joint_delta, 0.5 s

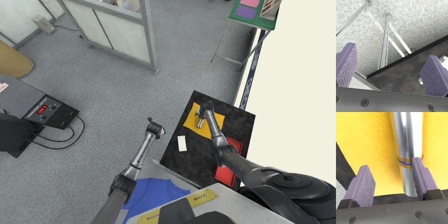R joints 7 10 9 70 9 -79 35, 424 -372 64, 0 0 -100, -72 -69 0, 56. L joints 12 3 -45 82 10 -89 43, 379 11 116, 0 0 -100, 0 -100 0, 94. Torso joints 631. Base. Camera 213 -18 954, 34 -11 -93, -31 -95 0

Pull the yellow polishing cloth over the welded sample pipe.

R604467468292462611524480 B500500500
